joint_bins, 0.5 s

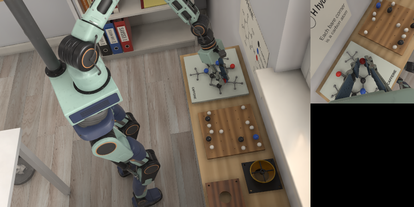R joints -28 60 -42 107 49 19 27, 537 -134 85, 15 -34 -93, -92 -40 0, 21. Torso joints 421. Base. Camera 30 -906 1260, 13 57 -81, 88 -44 -16

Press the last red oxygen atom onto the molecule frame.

63 145 106 118 124 159 190 0 128 128 128 128
